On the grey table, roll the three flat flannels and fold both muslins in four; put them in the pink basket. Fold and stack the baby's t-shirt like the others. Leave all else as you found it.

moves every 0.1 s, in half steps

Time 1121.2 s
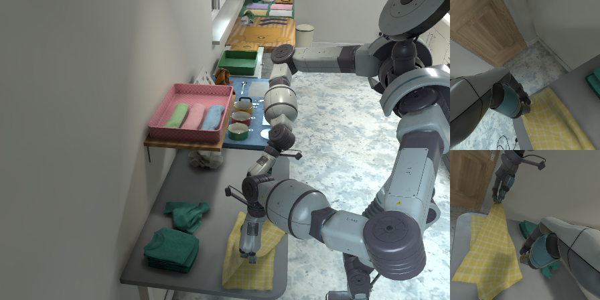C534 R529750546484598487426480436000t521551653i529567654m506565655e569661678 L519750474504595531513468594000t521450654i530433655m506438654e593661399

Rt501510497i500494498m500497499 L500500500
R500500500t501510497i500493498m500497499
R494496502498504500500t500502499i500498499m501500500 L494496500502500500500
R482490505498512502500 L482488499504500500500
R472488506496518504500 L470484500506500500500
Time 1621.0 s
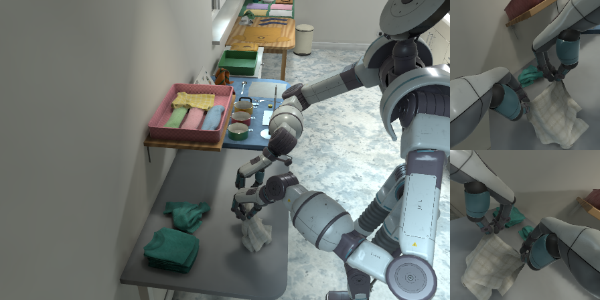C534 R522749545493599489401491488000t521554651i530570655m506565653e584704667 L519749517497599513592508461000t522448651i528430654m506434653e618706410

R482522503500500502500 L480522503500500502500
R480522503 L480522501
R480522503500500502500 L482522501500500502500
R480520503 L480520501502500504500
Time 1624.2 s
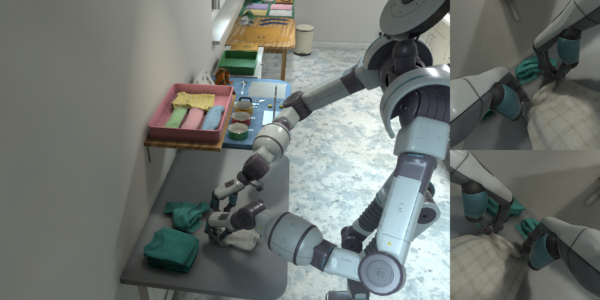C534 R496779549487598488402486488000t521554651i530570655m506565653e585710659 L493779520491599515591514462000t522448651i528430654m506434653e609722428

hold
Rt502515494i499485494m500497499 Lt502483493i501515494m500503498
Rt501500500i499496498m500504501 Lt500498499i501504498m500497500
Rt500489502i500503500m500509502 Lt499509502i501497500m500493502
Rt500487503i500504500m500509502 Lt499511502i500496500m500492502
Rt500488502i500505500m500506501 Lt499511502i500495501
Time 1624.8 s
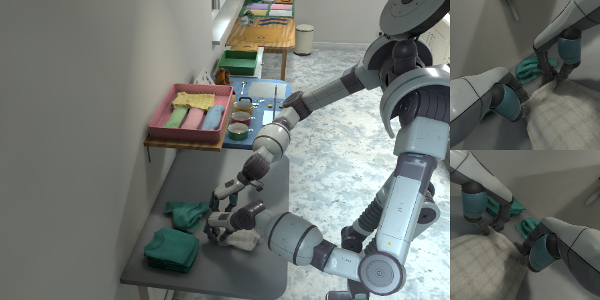C534 R496779549487598488402486488007t521545653i530572654m506573654e585710659 L493779520491599515591514462007t522455653i530428654m506427654e609722428

Rt500496500m500502500 Lt500504500i500498500m500498500
Ri500501500
Rt500499500i500501500m500501500 Lt500501500i500499500m500499500
Rt500498500i500503500m500503500 L500498500t500502500i500497500m500497500
R500498500i500502500m500502500
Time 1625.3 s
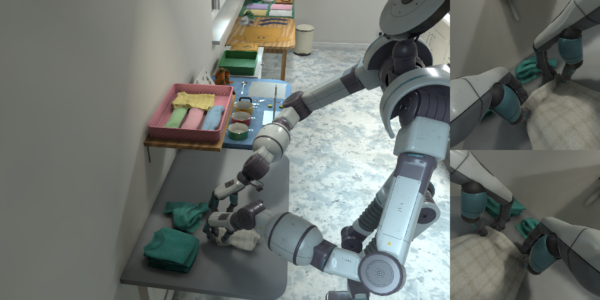C534 R496779549487598488402486488015t521540653i530576654m506576655e585710659 L493779520491599515591514462015t521460653i530424654m506424654e609722428

R500496500t500496500i500505500m500504500 L500496500t500505500i500496500m500496500
R500494500t500498500i500502500m500502500 L500496500t500502500i500498500m500498500
R500494500t500495500i500504500m500504500 L498492500t500505500i500496500m500496500
R500492500t500498500i500501500m500502500 L498490500t500502500i500498500m500498500
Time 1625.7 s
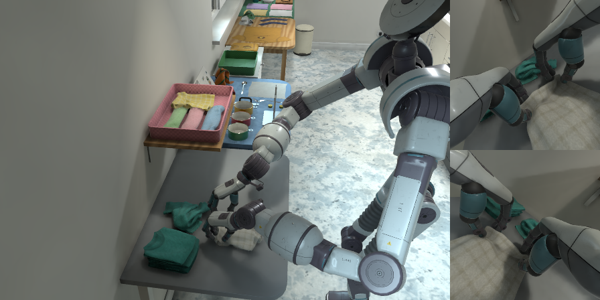C534 R496778549487598488402486488023t521536653i530580654m506580654e585710660 L492778520491599515591514462023t521464653i530420654m506420654e609722428

R498486500t500495500i500504500m500505500 L498486500t500505500i500495500m500496500
R498480500t500498500i500502500m500502500 L500482500t500502500i500498500m500498500
R500474500t500496500i500505500m500504500 L500474500t500505500i500496500m500495500
R502470500t500497500m500503500e491484509 L500470500m500497500
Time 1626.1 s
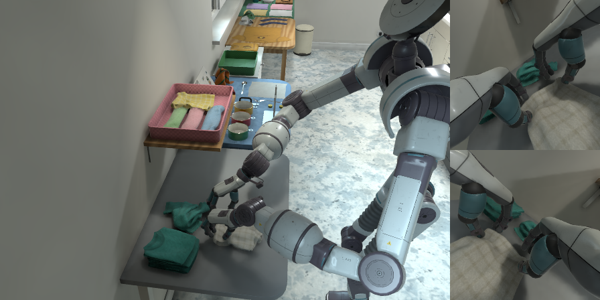C534 R496775549487598488402486488030t521533653i530583654m506584655e584709660 L492775520491599515591514462031t521468653i530416654m506416654e609721427

R502478500 L500478500
hold
L502500500
hold
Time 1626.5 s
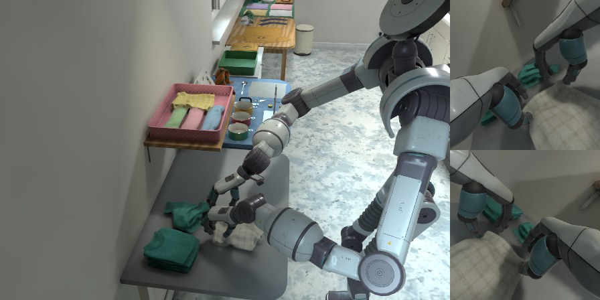C534 R496772549487598488402486488035t521530653i530586654m506586655e583707661 L493772520491599515591514462036t521470653i530414654m506414654e608720427

hold
hold
R504492498t500496500i500503500m500503500 L507492487502504502500t500503500i500496500m500496500
R508484493502498498500t500493500i500507500m500507500 L516482477502506504500t500507500i500493500m500493500
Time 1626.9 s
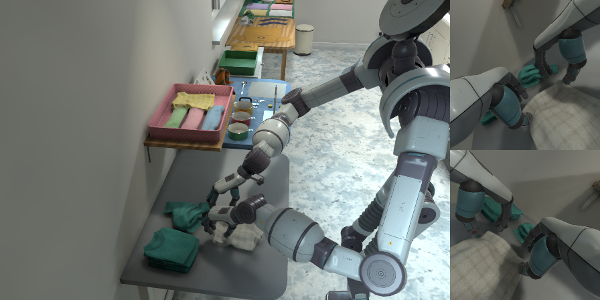C534 R496771549487599488402486488039t521528653i530588654m506588655e583707661 L493771519491598515591515460040t521472653i530412654m506412654e609719426

R511478491504498496500 L522474466502504506500
R513478489 L524474468502504506500
R511482491504500498500t501498500 L522478468502506506500
R509486491506500498500 L520480469504506506500i500499500m500499500
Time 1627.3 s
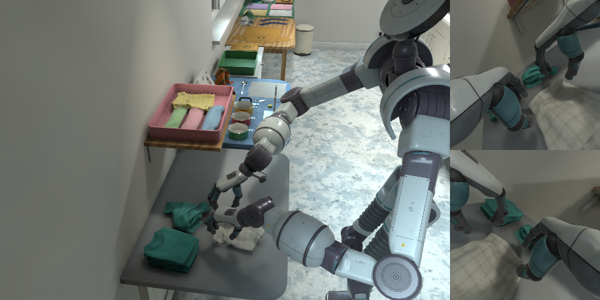C534 R499767547489599491402488487049t521523653i530593654m506593655e581706661 L498766512487598517588520457049t521477653i530407654m506407654e614713417

R511490489t500495500i500504500m500504500 L524484466504506506500t501504500i500495500m500495500
R513494487504500496500t500492500i500507500m500508500 L526486464504506506500t501508500i500492500m500492500
R513496487t500491500i500509500m500509500 L526490464504506506500t500509500i500491500m500491500
R511496487502500498500 L526492466504506506500e523452458
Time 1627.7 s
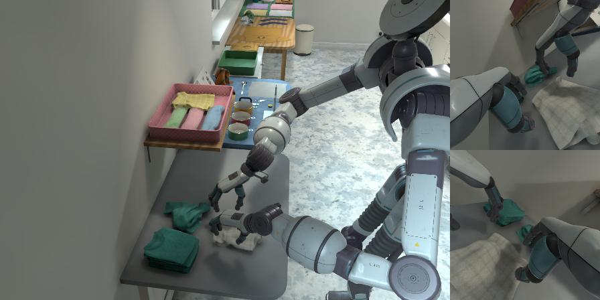C534 R501766545491599493401490486066t521515653i530601654m506602655e580706659 L503763506483596521586525455066t521485653i530398654m505398655e620705409

R513500487502500498500 L526494464504504506500e523450460
R513500487504500498500 L526492464504504506500e523448460
R513500485504500498500 L526492464504506506500e523448462
R513502485504502496500 L526492464504506506500e522446464
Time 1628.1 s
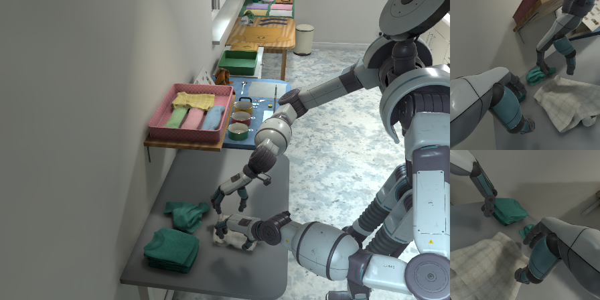C534 R504766542493600495401492486069t521513653i530603654m506603655e579706657 L508761498480595524583530452069t521487653i530397654m505397654e625695401

R513500487 L526492464504506506500
R511498487502500498500 L526492464504506506500
R513502487502500498500e491498489 L528494464502506506500
R513500485504500498500 L526492464504506506500
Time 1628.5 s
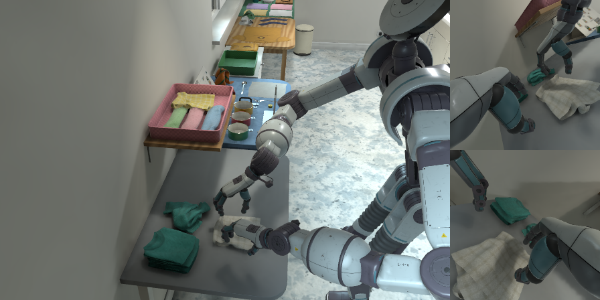C534 R507766539495600496401494487069t521513653i530603654m506603655e578706654 L513760491476593527579535450069t521487653i530397654m505397654e628683394

R513498487 L526494464504506506500
R513500487502500496500 L526494464504506506500
R513500487502502496500 L528494464504506506500
R513500485504502498500 L528492464504506506500
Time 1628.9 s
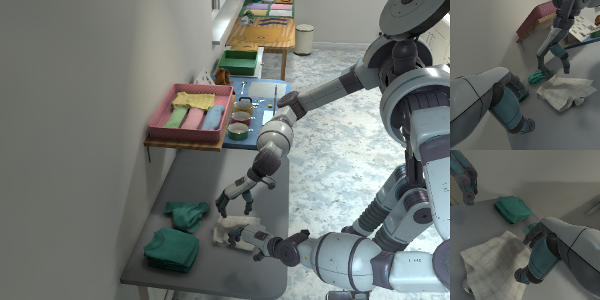C534 R510766537497600498401497487069t521513653i530603654m506603655e577707652 L518758484473591531576540448069t521487653i530397654m505397654e631670389

R513500485504500498500 L526494464504506506500
R511500487 L524494466502504506500
R506500494502500498500 L515496479502502504500
L508498493
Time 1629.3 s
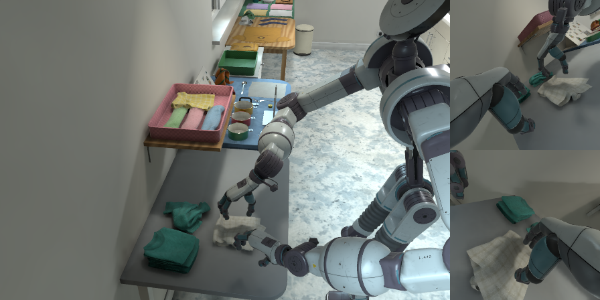C534 R512766535498600500401498487069t521513653i530603654m506603655e576707649 L522757478471589534573544447069t521487653i530397654m505397654e633661386

R500500500 L500500500
hold
hold
hold
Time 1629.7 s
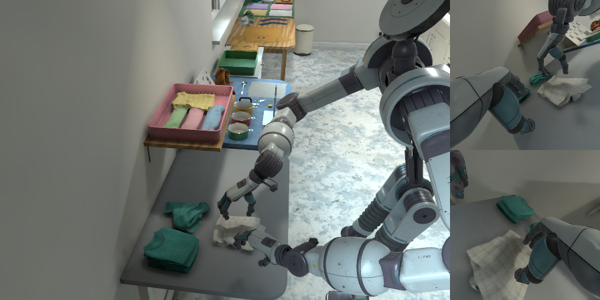C534 R511766535498600500401498487069t521513653i530603654m506603655e576707649 L522757479471589534573544447069t521487653i530397654m505397654e633661386

R515496491499502514500t500506500i500496500m500496500
R529492484498504528500t500507500i500494500m500495500
R541492479496506534500t500506500m500495500e526530498
R537490479496506534500t500504500i500495500m500495500
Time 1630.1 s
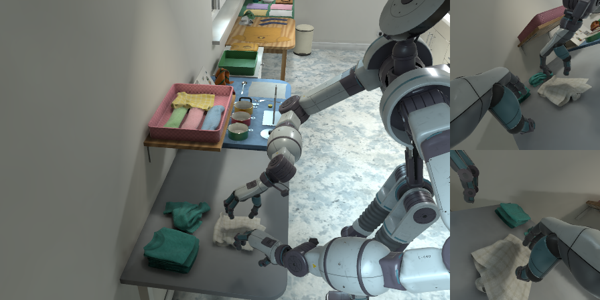C534 R516764532480598498402480491057t521520653i530597654m506598655e579711649 L522757479471589534573544447069t521487653i530397654m505397654e632661386

R537492477496504534500t500499500i500500501m500499500
R538496475498504534500t500505500i500496500m500498500
R536498473498506534500t500500501i500499500m500498500e522534476
R538502471498506534500t500503500i500495500m500495500e520534467
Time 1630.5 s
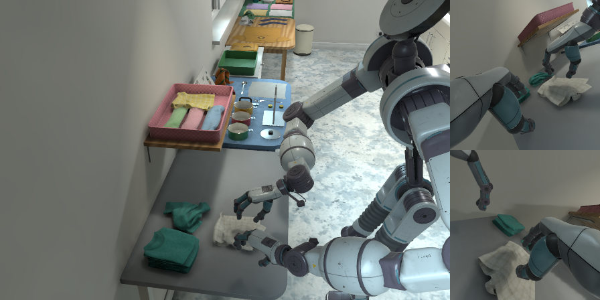C534 R522762527458591497409458494052t521522654i530594655m506594655e584718646 L522757479471589534573544447069t521487653i530397654m505397654e632661386

R536506469500508534500t500505499i500496499m500498499e519534461
R536508467500508534500t501518497i500488498m500495499e521536454
R536506465500508534500t500501500i500499500m500498500e519534451
R536510467500508532500t500504500i500497500m500497500e519534451
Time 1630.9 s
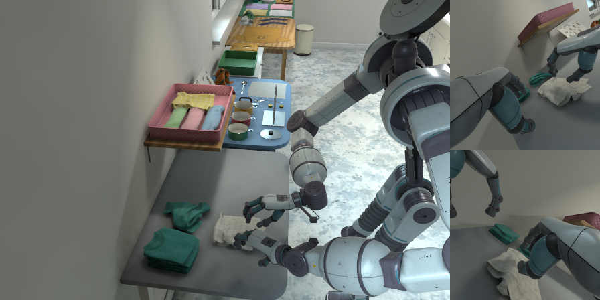C534 R529763521438579500421438499038t522531652i530587654m506590654e588724638 L522757479471589534573544447069t521487653i530397654m505397654e633661386

R534512468500508532500t499493501i500505501m500501500e519532449
R528514468500508532500e521530448
R522516470500506532500e533536450
R518520473502506530500e545542453
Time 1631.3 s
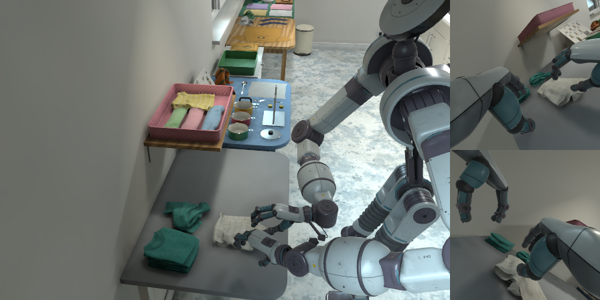C534 R533765514423563503437422503044t521526653i530591655m506591654e593731627 L522757478471589534573544447069t521487653i530397654m505397654e633661386

R514524477502506528500e541536453
R508524477502506528500e541532451
R505524480502506528500e545532453
R503526484502506526500e549534457
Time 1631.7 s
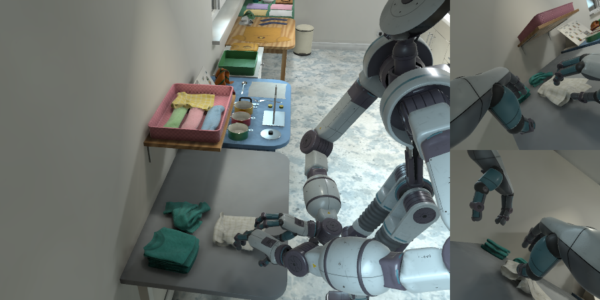C534 R535769510412547508453412504044t521526653i530591655m506591654e602738618 L522757479471589534573544447069t521487653i530397654m505397654e633661386

R499520488501504518500e538526469
R492516495e525516484
R488512499e512506493
R484510501
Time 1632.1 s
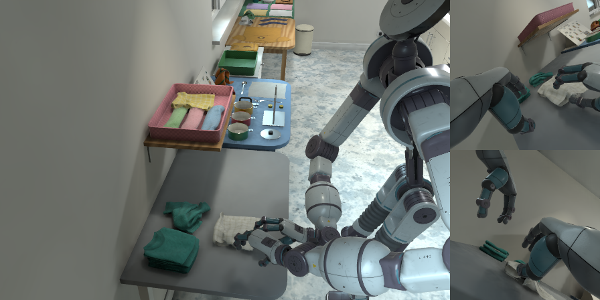C534 R533771509410542510459409505044t521526653i530591655m506591654e607742613 L522757479471589534573544447069t521487653i530397654m505397654e633661386

R484510501
R484510501
hold
hold
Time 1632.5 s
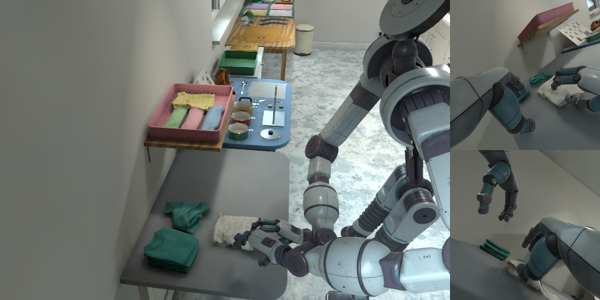C534 R530773509410542509458409505044t521526653i530591655m506591654e607742613 L522757478471589534573544447069t521487653i530397654m505397654e633661386

R500500500
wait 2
R498502498
R494504496
R492504497
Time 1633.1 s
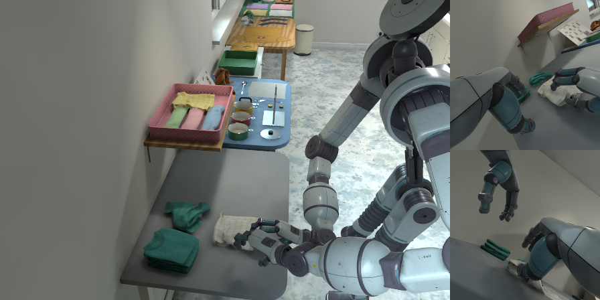C534 R529774509410542509458409504044t521526653i530591655m506591654e607742612 L522757479471589534573544447069t521487653i530397654m505397654e633661386

R492504497
R492504497
R492504497
R490502499
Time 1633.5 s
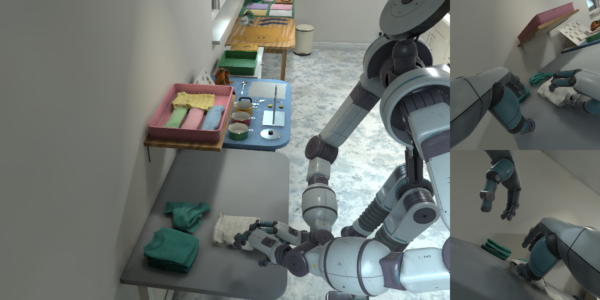C534 R528774508410542509458409505044t521526653i530591655m506591654e606742611 L522757479471589534573544447069t521487653i530397654m505397654e633661386

R490502501
R490500501
R492500501
R490500501
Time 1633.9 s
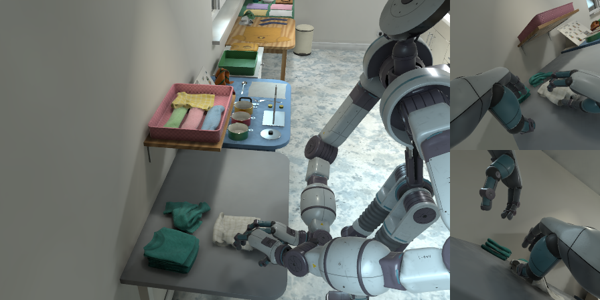C534 R526775508410542509458409505044t521526653i530591655m506591654e606741611 L522757479471589534573544447069t521487653i530397654m505397654e633661386

R490502501
R490502501
R490500501
R490500503
